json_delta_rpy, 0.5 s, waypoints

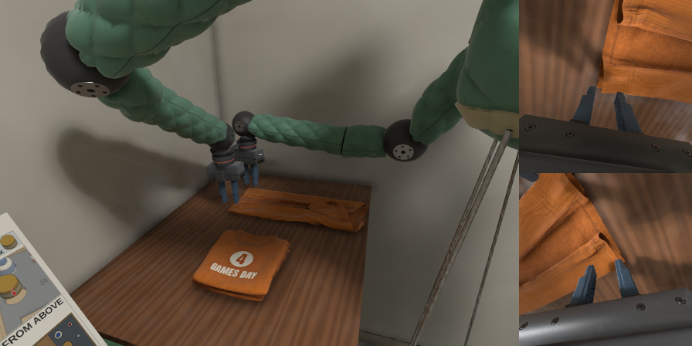R 838 -68 53, -8 0 -100, 98 17 -8, 31. L 780 65 50, -8 -4 -100, -87 -48 9, 31. Base. Camera 26 562 501, 71 -59 -38, -65 -76 -4

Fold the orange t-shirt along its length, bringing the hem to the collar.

{"right": {"position": {"x": 14.9, "y": 5.2, "z": -11.4}, "rotation": {"roll": -1.6, "pitch": 4.0, "yaw": 19.0}}, "left": {"position": {"x": 6.1, "y": -3.9, "z": -9.3}, "rotation": {"roll": -1.9, "pitch": 3.2, "yaw": 0.0}}}
